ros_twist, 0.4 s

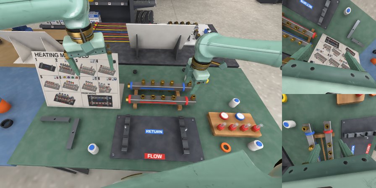R 441 -332 174, -1 0 -100, -99 14 1, 60. L 491 66 315, 0 0 -100, 0 100 0, 110. Base. Camera 106 -17 629, 59 -14 -79, -23 -97 0

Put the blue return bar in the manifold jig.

right_twist: {linear: {x: 0.198, y: 0.132, z: -0.015}, angular: {x: -0.01, y: -0.02, z: -0.19}}
right_gripper: {position: 0.060}
left_twist: {linear: {x: 0.000, y: 0.000, z: 0.000}, angular: {x: 0.00, y: 0.00, z: 0.00}}
left_gripper: {position: 0.110}
cmd_vel: {linear: {x: -0.001, y: 0.000}, angular: {z: 0.000}}
